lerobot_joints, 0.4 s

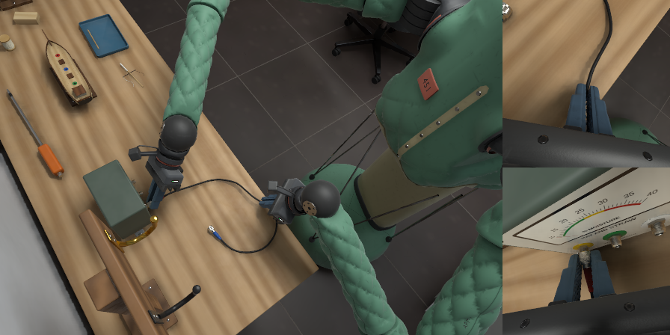R joints 79 37 -97 103 -124 41 67, 840 -1 39, 46 49 -74, 32 -87 -37, 14. L joints 26 39 -46 139 -143 89 25, 546 66 37, 39 -36 -85, -68 -73 0, 4. Torso joints 621. Camera 764 326 897, -22 -39 -90, -96 26 12
{"right_j1.pos": 79.1, "right_j2.pos": 37.1, "right_j3.pos": -96.7, "right_j4.pos": 103.0, "right_j5.pos": -123.9, "right_j6.pos": 40.9, "right_j7.pos": 66.7, "right_grip.pos": 13, "left_j1.pos": 25.9, "left_j2.pos": 38.8, "left_j3.pos": -46.1, "left_j4.pos": 139.0, "left_j5.pos": -142.5, "left_j6.pos": 88.9, "left_j7.pos": 25.1, "left_grip.pos": 3, "t1.pos": 621.5}

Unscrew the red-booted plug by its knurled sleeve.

{"right_j1.pos": 87.8, "right_j2.pos": 26.4, "right_j3.pos": -108.1, "right_j4.pos": 104.2, "right_j5.pos": -140.2, "right_j6.pos": 70.9, "right_j7.pos": 66.6, "right_grip.pos": 0, "left_j1.pos": 25.8, "left_j2.pos": 38.8, "left_j3.pos": -46.2, "left_j4.pos": 139.0, "left_j5.pos": -142.6, "left_j6.pos": 88.8, "left_j7.pos": 25.1, "left_grip.pos": 0, "t1.pos": 622.7}
